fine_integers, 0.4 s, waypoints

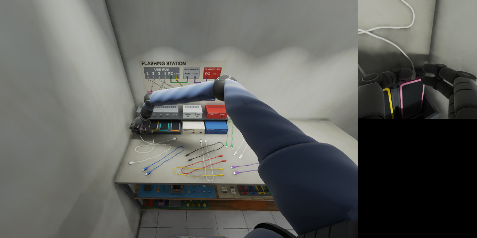R 854 202 59, 15 40 -90, 15 89 42, 20, tips 0 -22 159, 15 20 160, -15 20 160. Base. Camera 144 -16 768, 75 -11 -65, -15 -99 0
85438,20165,5903,2776,29435,6454,1958,0,-2196,15862,1517,2034,15977,-1517,1990,16002,0,0,0

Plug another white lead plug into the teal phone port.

79391,16346,8778,2836,29648,6045,2429,0,-2494,15862,1517,2436,15977,-1517,2389,16001,-7,-8,-6
